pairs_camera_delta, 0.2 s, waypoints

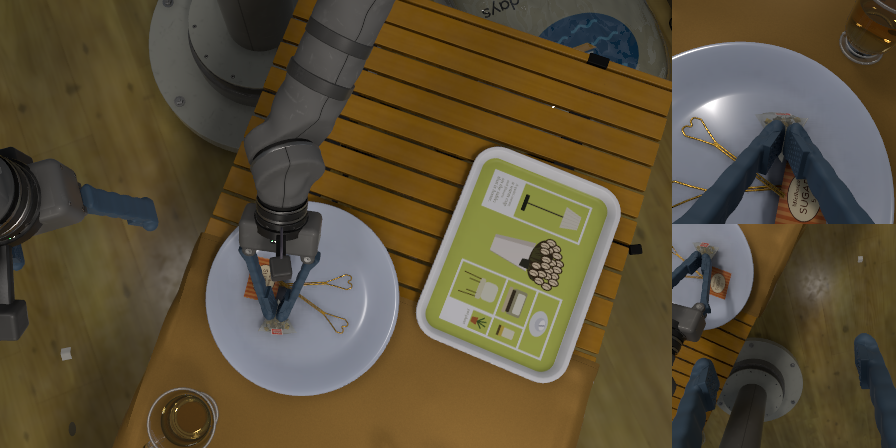R -258 9 656, 0 16 99, -96 28 -4, 124. L -83 117 910, -9 79 61, -99 -14 3, 0. Camera 959, 0 -16 -99

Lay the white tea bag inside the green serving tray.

L: position x=+1 y=-11 z=-25 rotation rx=+0.0 ry=-0.1 rz=+0.1 grip=-1
